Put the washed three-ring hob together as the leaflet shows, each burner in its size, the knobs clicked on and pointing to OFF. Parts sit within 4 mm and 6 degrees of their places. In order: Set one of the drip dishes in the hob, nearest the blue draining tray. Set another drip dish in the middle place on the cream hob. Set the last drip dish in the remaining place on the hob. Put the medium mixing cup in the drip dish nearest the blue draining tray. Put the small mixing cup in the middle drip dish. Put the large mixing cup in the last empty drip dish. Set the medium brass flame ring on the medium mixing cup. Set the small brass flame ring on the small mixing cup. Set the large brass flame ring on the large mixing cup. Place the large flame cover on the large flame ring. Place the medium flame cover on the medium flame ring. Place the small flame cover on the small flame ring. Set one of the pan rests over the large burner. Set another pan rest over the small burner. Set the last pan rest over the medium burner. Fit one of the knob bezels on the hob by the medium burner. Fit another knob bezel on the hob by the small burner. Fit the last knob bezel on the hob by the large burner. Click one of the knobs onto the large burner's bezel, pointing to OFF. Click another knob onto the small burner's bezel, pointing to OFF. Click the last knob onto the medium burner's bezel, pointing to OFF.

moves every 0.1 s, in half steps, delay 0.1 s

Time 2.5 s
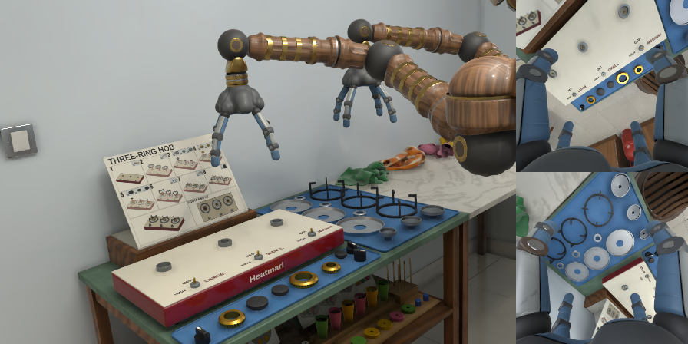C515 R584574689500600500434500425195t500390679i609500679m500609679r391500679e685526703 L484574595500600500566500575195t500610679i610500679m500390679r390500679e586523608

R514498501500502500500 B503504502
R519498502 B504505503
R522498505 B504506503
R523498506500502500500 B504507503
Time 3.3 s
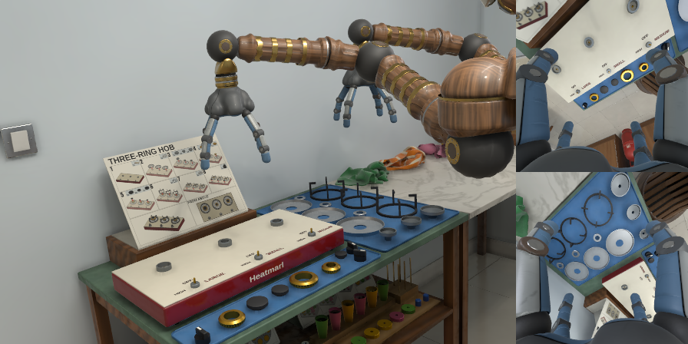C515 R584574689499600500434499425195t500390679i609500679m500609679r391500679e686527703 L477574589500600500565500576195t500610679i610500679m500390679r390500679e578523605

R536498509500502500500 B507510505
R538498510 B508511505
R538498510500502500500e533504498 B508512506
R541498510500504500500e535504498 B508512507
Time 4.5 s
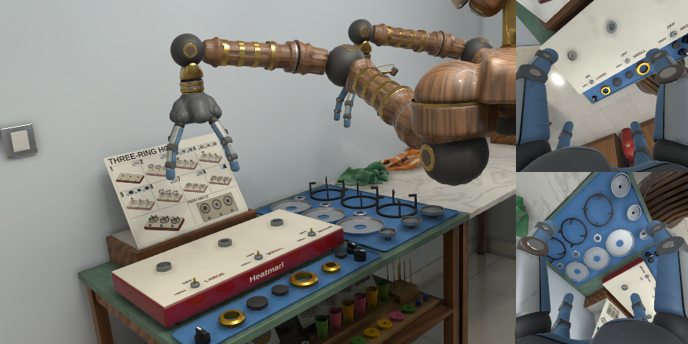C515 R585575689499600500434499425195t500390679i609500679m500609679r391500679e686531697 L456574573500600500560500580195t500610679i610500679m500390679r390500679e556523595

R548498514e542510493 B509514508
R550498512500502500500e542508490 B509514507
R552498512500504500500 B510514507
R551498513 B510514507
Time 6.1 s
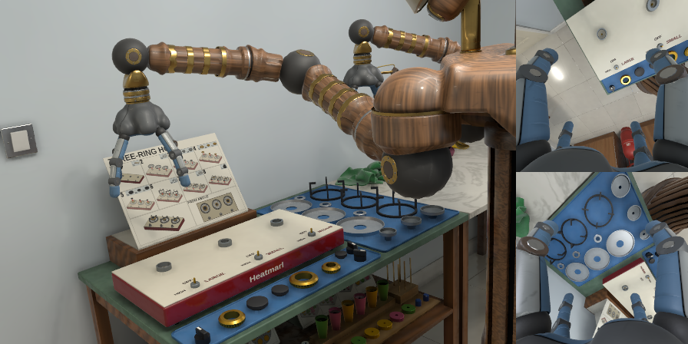C515 R585575689500600500434500425195t500390679i609500679m500609679r391500679e683539681 L428574547500600500553500585195t500610679i610500679m500390679r390500679e525523577

R529498508 B505508504
R529498506500502500500 B505507504
R525498505 B505507504
R520498504 B504506503
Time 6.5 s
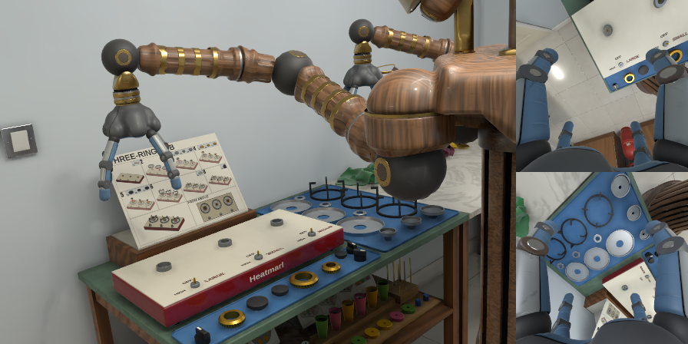C515 R585575689499600500434500425195t500390679i609500679m500609679r391500679e683540678 L424574543500600500552500585195t500610679i610500679m500390679r390500679e521523574

R516498503501502498500 B504505503
R517498501 B503504503
R514498501 B502504502
R511498499 B502503501
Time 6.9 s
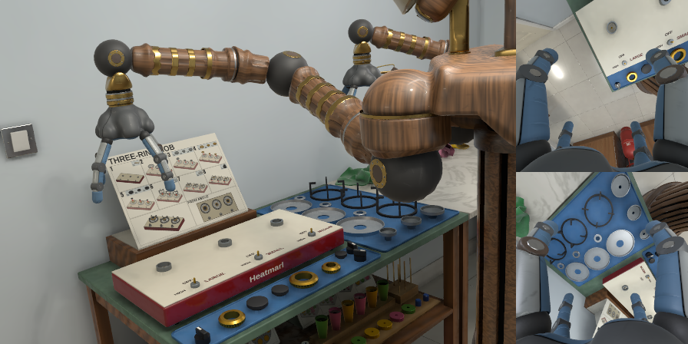C515 R585575689500600500434500425195t500390679i609500679m500609679r391500679e682541676 L420574540500600500551500586195t500610679i610500679m500390679r390500679e517523572

R507496498
R504498498 B501501501
hold
hold
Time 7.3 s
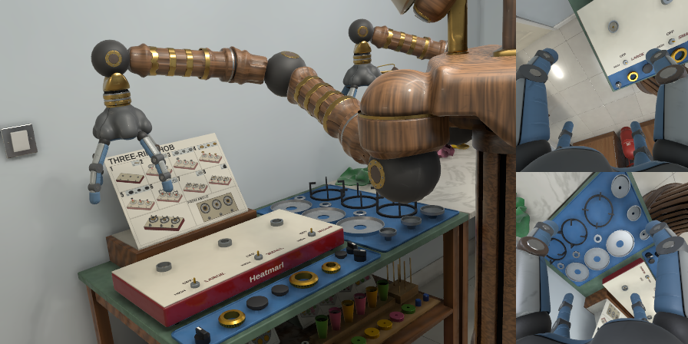C515 R585574689500600500434500425195t500390679i609500679m500609679r391500679e681542675 L420574539500600500551500586195t500610679i610500679m500390679r390500679e516523572

hold
hold
hold
R500494497 L500494497
R500484497e495488503 L500486497e497490500
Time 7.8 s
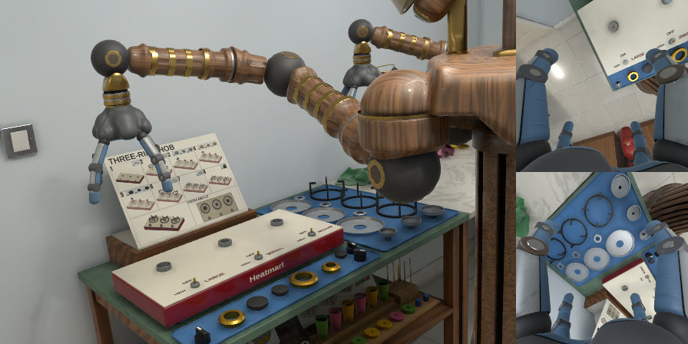C515 R585575689500600500434500425195t500390679i609500679m500609679r391500679e681542675 L419574539500600500551500586195t500610679i610500679m500390679r390500679e516523572

R501472496e497476503 L501474496e499476502
R501464496e497466503 L501466496e499466502
R503456497e496460502 L503458497e499462502
R503448497e495456503 L503448497e498458499
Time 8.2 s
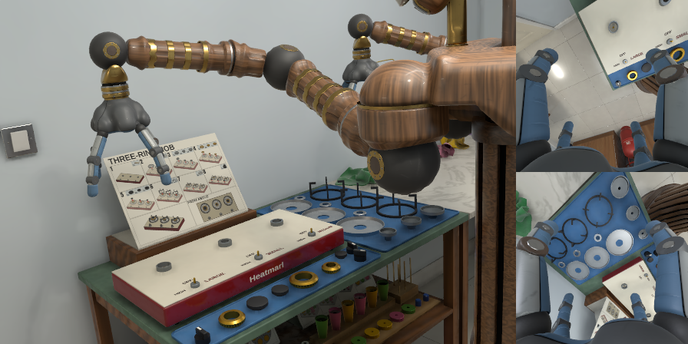C515 R585569689500600500434500425195t500390679i609500679m500609679r391500679e681537675 L419569539500600500551500586195t500610679i610500679m500390679r390500679e516518572

R501446496e493456502 L501446496e497458497
R500452497e495460503 L501454496e497462497
R500460497e495464503 L500462497e497466500
R501460496e495464503 L500462497e497466500
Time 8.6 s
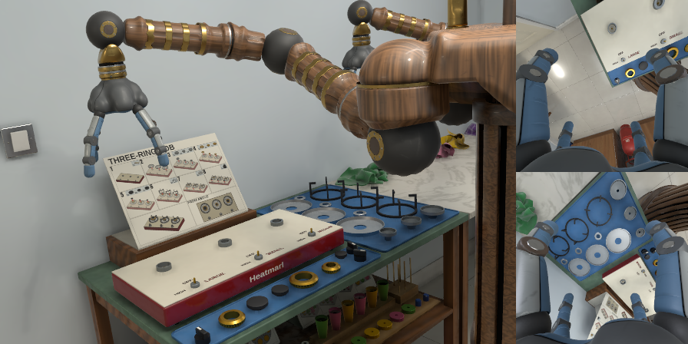C515 R585559689500600500434500425195t500390679i609500679m500609679r391500679e681527675 L420558539500600500551500586195t500610679i610500679m500390679r390500679e516508571

R501462496e495464503 L503462497e497466500
R501462496e495464503 L503462497e499466502
R501458496e495462503 L501460496e497464500
R500458497e495462503 L501460496e497464500
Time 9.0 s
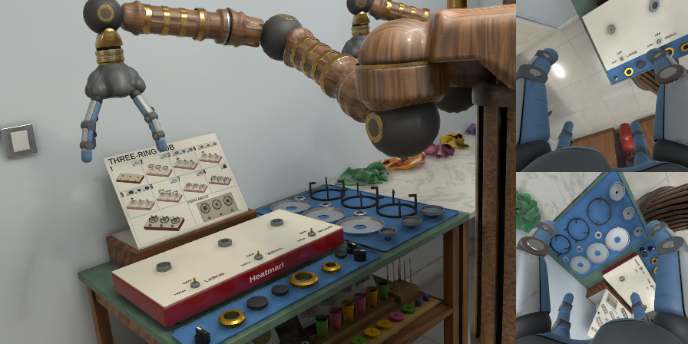C515 R585550689500600500434500425195t500390679i609500679m500609679r391500679e681519675 L420550539500600500551500586195t500610679i610500679m500390679r390500679e516500571

R500460497e495464503 L501462496e497464500
R501460496e495464503 L500460497e497464500
R503460497e497464503 L500460497e497464500
R503460497e497462503 L503460497e499464502
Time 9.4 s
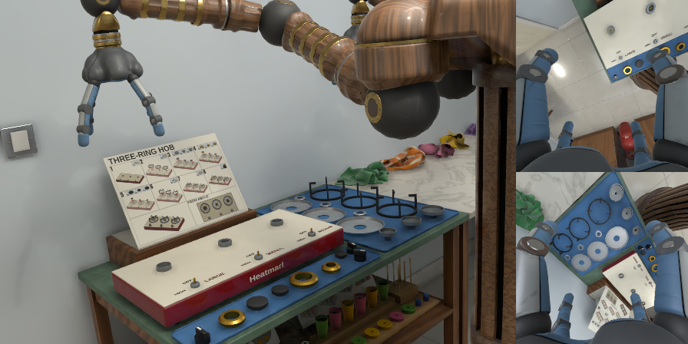C515 R585542689500600500434500425195t500390679i609500679m500609679r391500679e681510675 L419541539500600500551500586195t500610679i610500679m500390679r390500679e516492571

R501456496e495460503 L503458497e499462502
R501454496e495458503 L501456496e497460500
R501456496e495460503 L501458496e497460500
R501456496e495460503 L501458496e497460500
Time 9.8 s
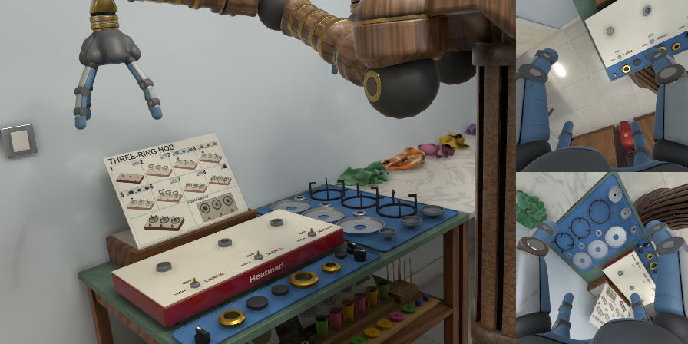C515 R585533689500600500434500425195t500390679i609500679m500609679r391500679e681501675 L419532539500600500551500586195t500610679i610500679m500390679r390500679e516482571

R500454497e495460503 L501456496e497460500
R500458497e495460503 L501458496e497462500
R501466496e497466503 L501468496e499466502
R503476497e497474503 L501478496e499474502
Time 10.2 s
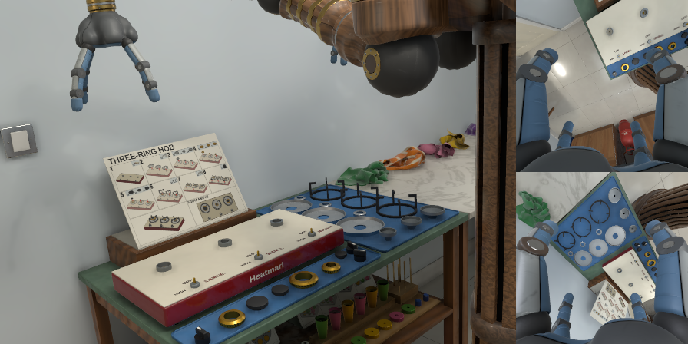C515 R585523689500600500434500425195t500390679i609500679m500609679r391500679e681492675 L419523539500600500551500586195t500610679i610500679m500390679r390500679e516473571

R503488497 L503488497e499488502
hold
L500498497
hold
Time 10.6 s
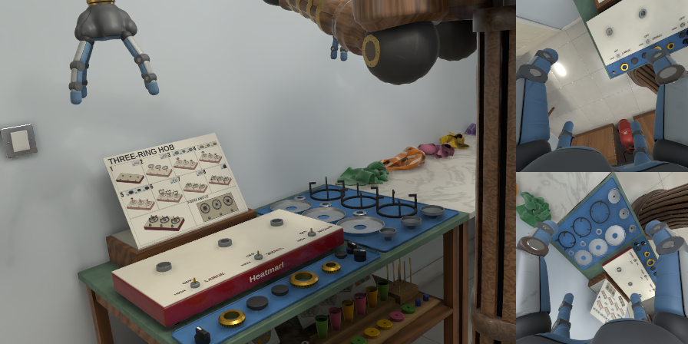C515 R585521689500600500434500425195t500390679i609500679m500609679r391500679e681488675 L420521539500600500551500586195t500610679i610500679m500390679r390500679e516469572

hold
R499498494 L504498493
R498508490500498500500t500506500i494500500m500494500r506500500e501484496 L509498476
R497524487500496500500t500512500i489500500m500489500r511500500e509476489 L514498457
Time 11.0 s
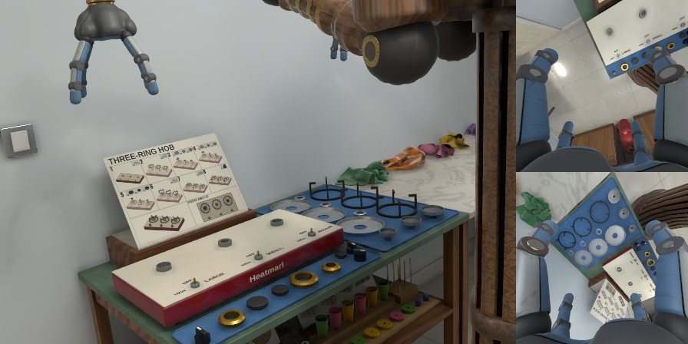C515 R585521689500600500434500425195t500390679i609500679m500609679r391500679e681488675 L419520539500600500551500586195t500610679i610500679m500390679r390500679e516469572

R497550482500496500500t500511500i489500500m500489500r511500500e508504496 L519498438
R493576476502494501500t500500501i498500501m500498501r502500501e505540507 L522498425
R491592477502492501500t500503501i492500502m500492502r508500502e501556511 L525498419
R491596477500492500500t500499499i498500499m500498499r502500499e497560513 L524498417
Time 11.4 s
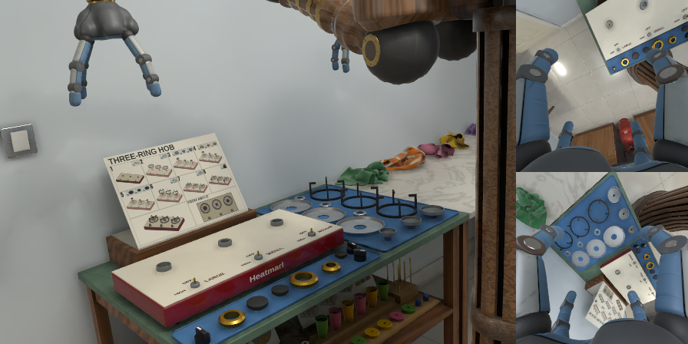C515 R584532686500600500437500423178t500401679i599500679m500599679r401500679e684489674 L423520527500600500551500586195t500610679i610500679m500390679r390500679e516467570

R489598476500492500500t500502499i498500499m500498499r502500499e498560512 L526500415
R490598474500492500500i503500499m500503499r497500499e497562510 L527500413
R490596474500492500500t500507501i492500501m500492501r508500501e496560507 L528500412e472510490
R492596475502492501500t500502500i500500499m500500499r500500499e496560505 L527498411e461526491
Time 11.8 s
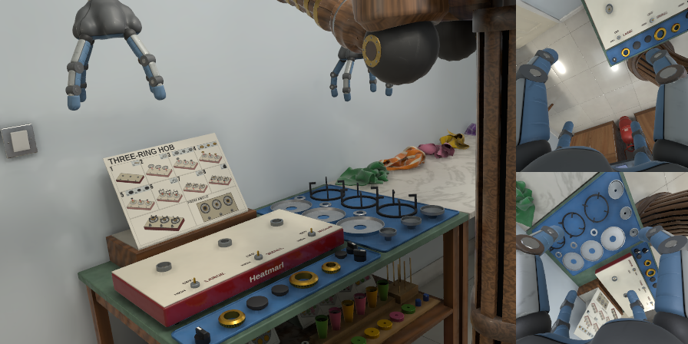C515 R581555682501600500442500419176t500401679i597500679m500597679r403500679e684502676 L429521509500600500551500586195t500610679i610500679m500390679r390500679e513464568

R491598477502492501500t500504500i496500500m500496500r504500500e495562503 L526500415e475518495
R491598477502492501500t500498499i505500499m500505499r495500499e492560504 L526498415
R492596475500494500500e493562502 L527500413
R492596475500494500500e490560500 L527498413e463492472
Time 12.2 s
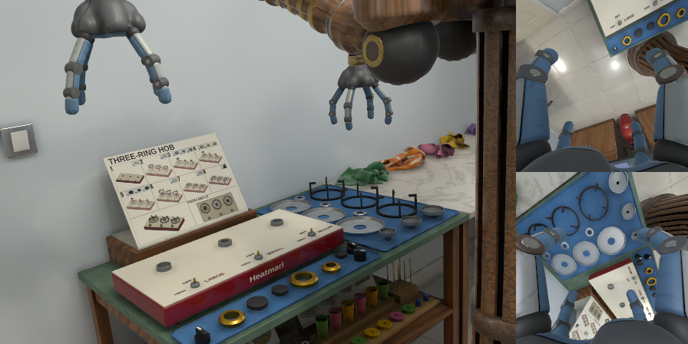C515 R579577677501600500447501415169t500405679i594500679m500594679r406500679e683515677 L434520491499600500551500586195t500610679i610500679m500390679r390500679e506466564

R491596477502492501500r499500500e490556500 L527498413e449524477
R489598476502492501500e488560498 L527502413e448528473
R489596476502492501500e487558497 L526500415e457500465
R492598475502492501500e485556496 L527500413e463486460
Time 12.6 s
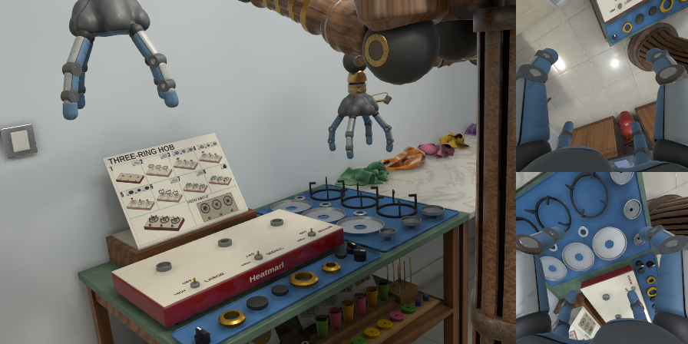C515 R577599672500600500452500412174t500403679i597500679m500597679r403500679e681528676 L440520472500600500551500586195t500610679i610500679m500390679r390500679e496466557

R492598475502492501500 L530500413e460494457
R492596475500492500500 L527498413e446520456
R491596477500494500500 L526500415e444522452
R489598478502494501500 L524502417
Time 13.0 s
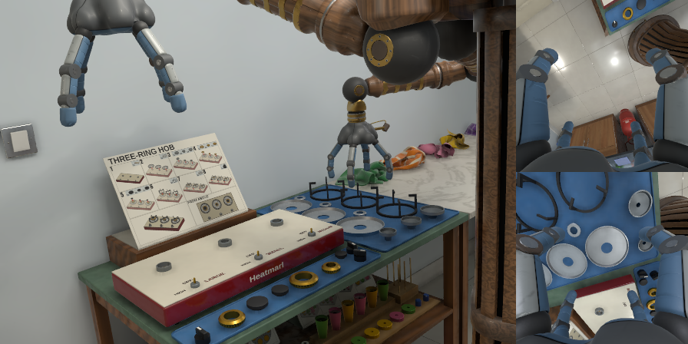C515 R575621667501600500457500410174t500403679i597500679m500597679r403500679e678540675 L446520454500600500551500586195t500610679i610500679m500390679r390500679e486465547

R492596478502492501500 L526500421
R492590478502492501500 L525500425500500500500
R496570483 L521500437
R499550489502498501500 L515500453e476508470
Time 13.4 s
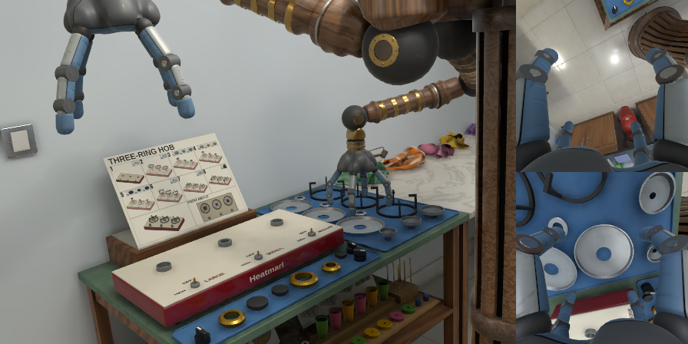C515 R572643663500600500462500407174t500403679i597500679m500597679r403500679e674551673 L451521437500600501551500586195t500610679i610500679m500390679r390500679e478464535

R499524494 L509500474e483516486
R500506497
R500498500500500500500 L501498498
hold
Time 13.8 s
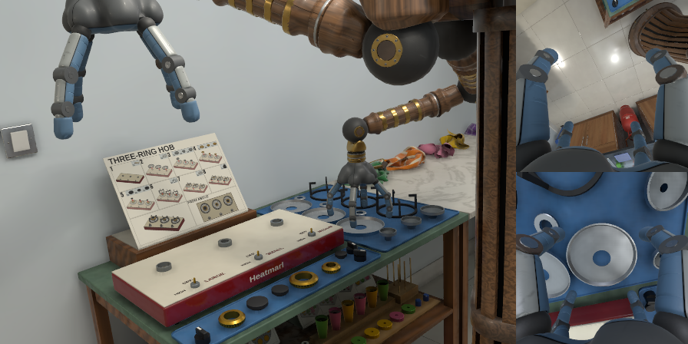C515 R572650662500600500463500407174t500403679i597500679m500597679r403500679e673555672 L453521431500600500551500586195t500610679i610500679m500390679r390500679e474465531

hold
hold
R501498498
hold
hold
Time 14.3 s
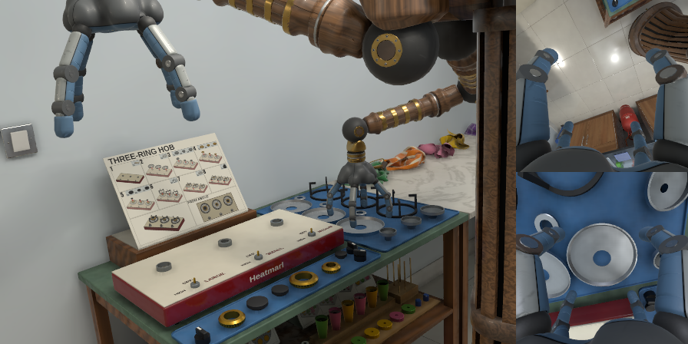C515 R572650662500600500463500407174t500403679i597500679m500597679r403500679e673555672 L453520431500600500551500586195t500610679i610500679m500390679r390500679e474465531

hold
L501500496
R503496497 L502500494
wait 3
R500520497
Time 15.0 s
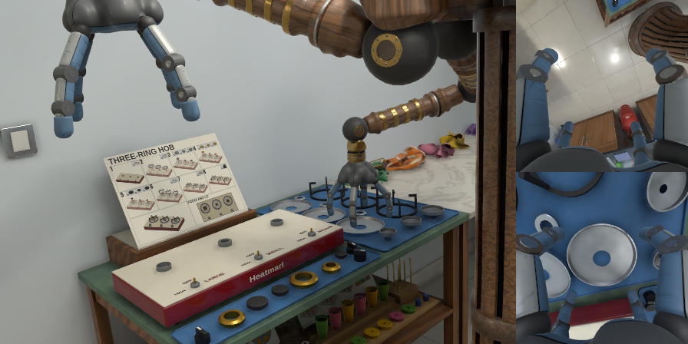C515 R572650662500600500463500407174t500403679i597500679m500597679r403500679e673555672 L453520431500600500551500586195t500610679i610500679m500390679r390500679e474465531

R500540497
R500544497
R500536497t500504500i497500500m500497500r502500500
R500522497t500509500i492500500m500492500r508500500
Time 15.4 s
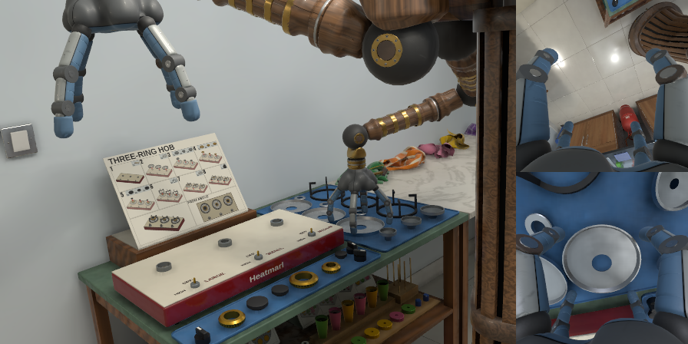C515 R572657662500600500463500407174t500403679i597500679m500597679r403500679e672558671 L453520431500600500551500586195t500610679i610500679m500390679r390500679e474465531

Rt500512500i488500500m500488500r512500500
R503500497t500509500i488500500m500488500r512500500
Rt500498501i495500500m500495500r505500500
R501498498i496500501m500496501r504500501
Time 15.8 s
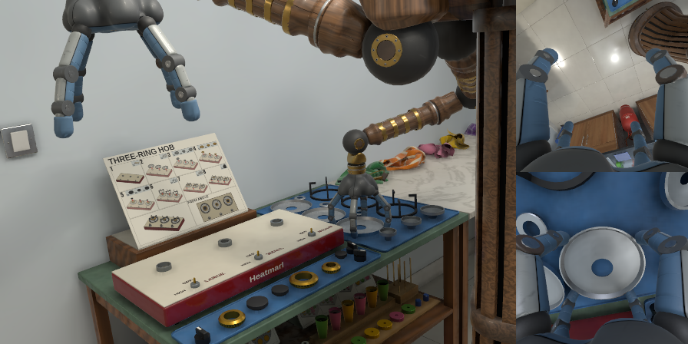C515 R572660662500600500463500407155t500413679i588500679m500588679r413500679e671559670 L453520431500600500551500586195t500610679i610500679m500390679r390500679e474465531

Rt500504501i487500501m500487501r513500501
Rt500512501i476500501m500477501r523500501
Rt500515501i474501500m500475500r526500500
Rt500513501i474501500
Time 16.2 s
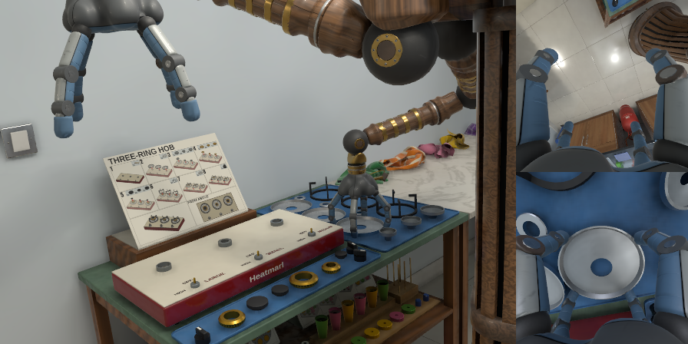C515 R572660662500600500463500407153t500412680i586499679m500584679r414499679e671559670 L453520431500600500551500586195t500610679i610500679m500390679r390500679e474465531

Rr525501500
R501494498
R497476497
R489452494
R472432490
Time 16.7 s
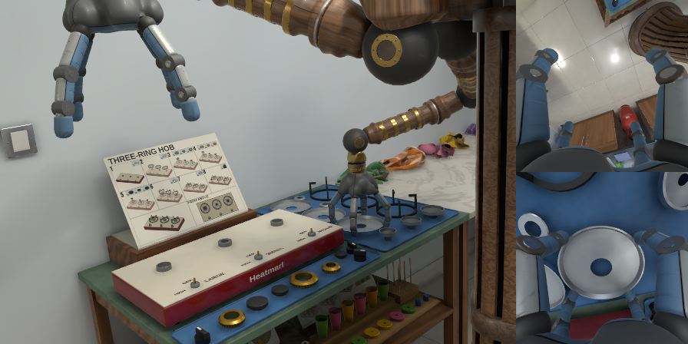C515 R571658662500600500463500407153t500412680i586499679m499584679r414499679e671559671 L453520431500600500551500586195t500610679i610500679m500390679r390500679e474465531

R452422486
R437426482
R431440483
R433460481
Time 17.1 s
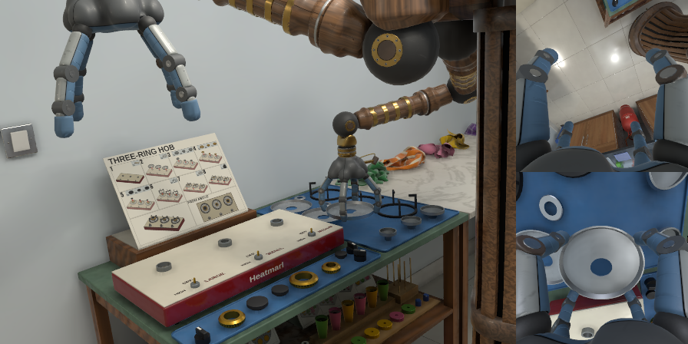C515 R562643660500600500463500407152t500412680i586499679m499584679r414499679e664555676 L453520431500600500551500586195t500610679i610500679m500390679r390500679e474465531

R434476482
R424484479
R408486476
R401488473
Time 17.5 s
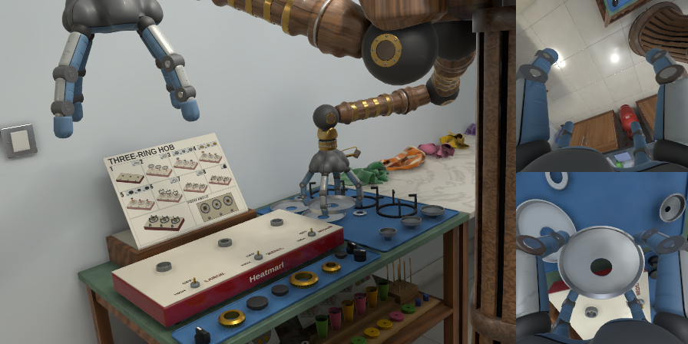C515 R546636656500600500463500407152t500412680i586499679m499584679r414499679e647556681 L453520431500600500551500586195t500610679i610500679m500390679r390500679e474465531

R398490473
R401494473
R402496474
R404498475
